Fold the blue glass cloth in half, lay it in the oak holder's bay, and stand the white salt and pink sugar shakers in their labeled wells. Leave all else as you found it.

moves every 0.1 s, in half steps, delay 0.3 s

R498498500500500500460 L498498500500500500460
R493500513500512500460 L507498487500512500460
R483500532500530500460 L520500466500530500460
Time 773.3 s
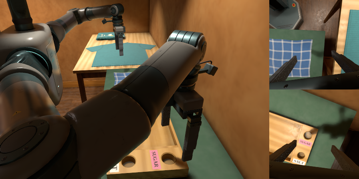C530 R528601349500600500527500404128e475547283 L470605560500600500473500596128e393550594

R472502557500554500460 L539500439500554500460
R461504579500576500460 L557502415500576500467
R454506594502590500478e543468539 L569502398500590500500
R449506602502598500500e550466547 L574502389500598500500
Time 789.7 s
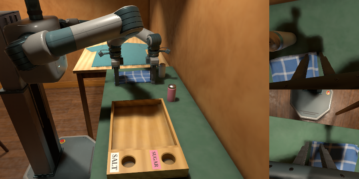C530 R468641514499600502492498600039e492534441 L525641519500600503509503400038e478567588

Re499500506
hold
R500508496498500500500
hold
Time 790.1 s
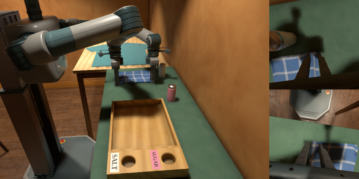C530 R468641514500600503492497600017e492534441 L525641519500600503509503400011e478567588

hold
hold
R499480492 L499476492
R500448484 L500444484
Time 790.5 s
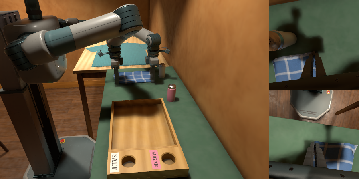C530 R468641514500600502491498600006e492533441 L525641519501600503509503400009e478567588

R501410474 L499406476
R498382466500498500500 L496378468500498500500
R495370454500494500500e476420428 L494368462500494500500e511424469
R494372442500490500500e473424417 L491372459500490500500e510422465
R492382426500484500500e471434403 L489382457500484500500
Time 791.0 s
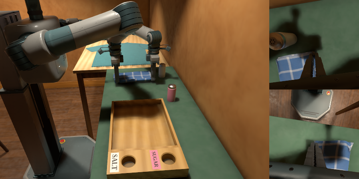C530 R469635512500600502492498600003e491529438 L525635517500600502509502400008e478564587

R490390415500480500500e472446390 L485390455500480500500
R489400405498476502500e469456383 L481398452500476500500
R488404397498472502500e466468377 L476404450500472500500
R490412390498470500500 L474410449500470500500
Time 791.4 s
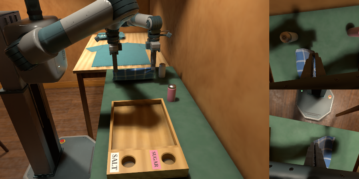C530 R468614504500600503487497599003e486516425 L524614511500600502514502401008e480551582

R491418386498466500500 L472418449500468500500
R494434378498464500500 L468432445500464502500
R498448371498460500500 L465448443500462502500
R501468365498458500500e450534357 L463466440500458500500
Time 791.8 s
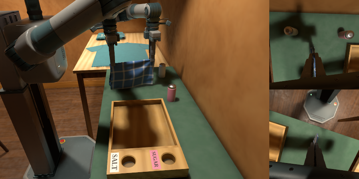C530 R467598488500600503472497596003e480509405 L521598503500600502528502404008e480541576

R505482363498456500500e446546357 L461480438500456500500
R506494360498454500500e440558360 L456492434500454500500
R511498362498454500500e437568366 L454496435500454500500
R513502362498452500500e429572373 L452500431500454500500
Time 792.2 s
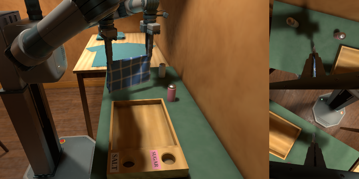C530 R467589467500600503453497588003e473511382 L516589494499600502548502412008e481535569

R517502361498452500500e422572382 L450500429498454500500
R519502363496452500500 L447500425498452500500
R521502365496452500500 L445500424498452500500
R521502369498450500500 L443500420500452500500e499482436
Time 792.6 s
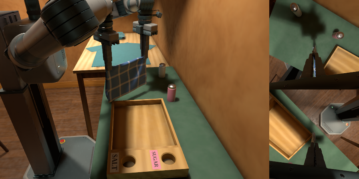C530 R468588445499600503431497573003e462521359 L509588483499600502569502428008e482532561

R524502371498450500500 L440502418500452500500e496480430
R526502372498450498500 L438502414500452500500e494480426
R528502374498452498500 L438502412498452500500e493484422
R529502378498452498500 L438500410498452500500
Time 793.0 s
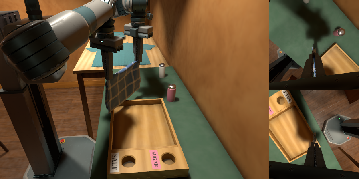C530 R472588422498600502414497551003e448532341 L501588470499600501586502449007e482530552

R531502382498452498500 L437500406498452500500
R530502388496452498500 L437500404498452500500
R528502394496454498500 L439500404498454500500
R524500413498460500500 L446500417500460500500
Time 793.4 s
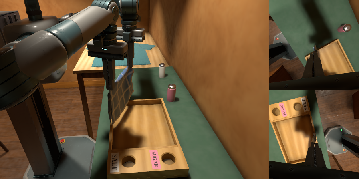C530 R476589402498600502403498526003e434542331 L491589456499600501597502474003e480526539

R519498433498470500500 L457500436500468500500e480486434
R512498460498480500500 L473500461e487492457
R504498481 L486498481498490500500
L494498497
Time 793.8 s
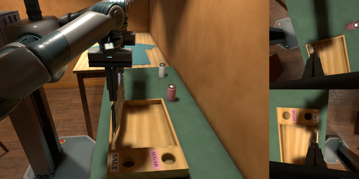C530 R481589384498600501400498500003e426548326 L482589440498600501600502500003e478524525

hold
hold
R498498500
hold
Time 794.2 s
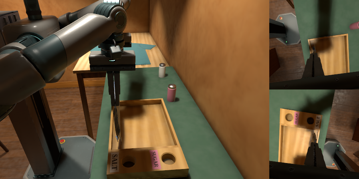C530 R483589379498600500400498492003e424549326 L479589435498600500600502508003e476522520

hold
R499496506 L499498506
hold
hold
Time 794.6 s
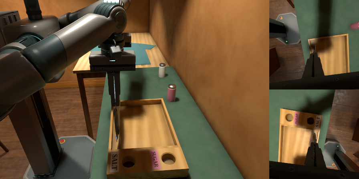C530 R483589379498600500400498492003e424549326 L479589435498600500600502509003e476523520

hold
L496498502
hold
hold
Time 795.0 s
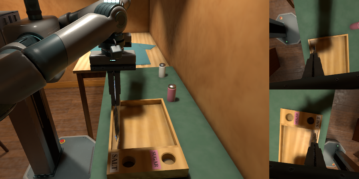C530 R483589379498600500400498492003e425549326 L479589435498600500600502509003e476523521

hold
hold
hold
hold
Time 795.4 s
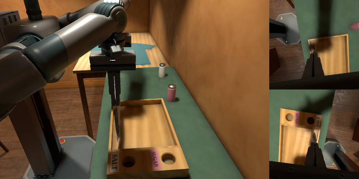C530 R483589379498600500400498492003e425549326 L479589435498600500600502509003e476523521

hold
R498526502 L498526502
R502554504 L500554504
R515576504e500518498 L513578507
R531580507e508512501 L529582507
R545576507 L547576509
R557570508 L557570508
